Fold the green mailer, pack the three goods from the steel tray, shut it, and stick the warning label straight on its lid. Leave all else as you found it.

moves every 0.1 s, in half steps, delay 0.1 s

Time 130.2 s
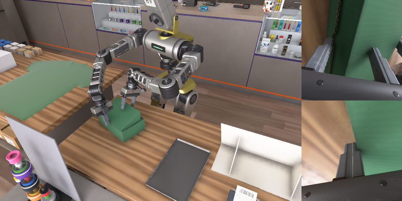C536 R430714481517597481574500567000e423646562 L458704506478595480429470436062e517645462

L509514510529500466500
L506520506521500476500
L505528504513500488500
L503526503506500494500
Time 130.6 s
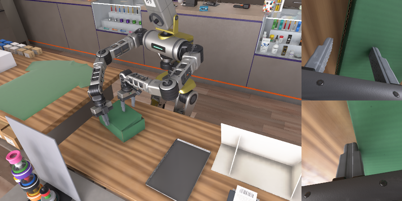C536 R430714481517597481574500567000e423646562 L459708507498600498426497433062e517648463

L502516501
hold
L500504500
hold
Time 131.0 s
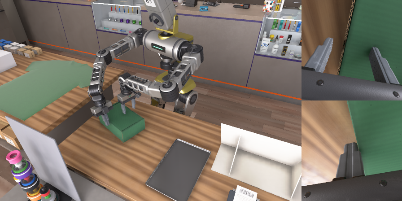C536 R430714481517597481574500567000e423646562 L460710507499600500426500433062e517649463

L500502500
R495494502 L500498500
R471456515 L500476500
R448420532501500503500 L501452498
R442422562501500520500e453440566 L504444489
